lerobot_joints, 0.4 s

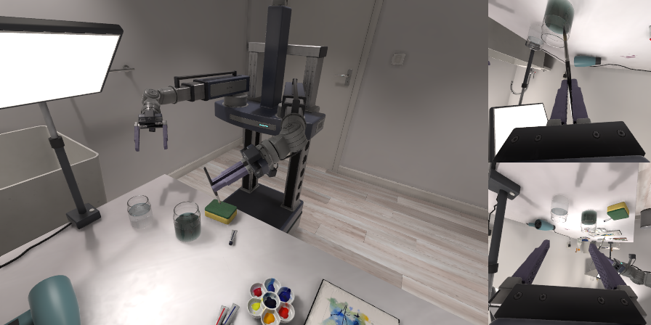R joints 5 56 56 56 -60 -71, 694 -56 196, 56 67 -48, -77 64 0, 80. L joints 24 75 97 60 -62 -56, 750 282 207, 74 -50 -44, 41 86 -30, 7. Torso joints 582. Camera 1128 611 542, -74 -48 -48, -56 82 4
{"right_j1.pos": 5.1, "right_j2.pos": 55.9, "right_j3.pos": 55.9, "right_j4.pos": 56.0, "right_j5.pos": -59.9, "right_j6.pos": -71.4, "right_grip.pos": 100, "left_j1.pos": 23.9, "left_j2.pos": 74.7, "left_j3.pos": 97.1, "left_j4.pos": 60.2, "left_j5.pos": -61.5, "left_j6.pos": -55.6, "left_grip.pos": 9, "t1.pos": 582.1}

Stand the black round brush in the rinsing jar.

{"right_j1.pos": 5.0, "right_j2.pos": 55.7, "right_j3.pos": 55.7, "right_j4.pos": 56.0, "right_j5.pos": -59.8, "right_j6.pos": -71.4, "right_grip.pos": 100, "left_j1.pos": 20.1, "left_j2.pos": 86.5, "left_j3.pos": 108.4, "left_j4.pos": 68.5, "left_j5.pos": -65.2, "left_j6.pos": -72.2, "left_grip.pos": 0, "t1.pos": 582.1}
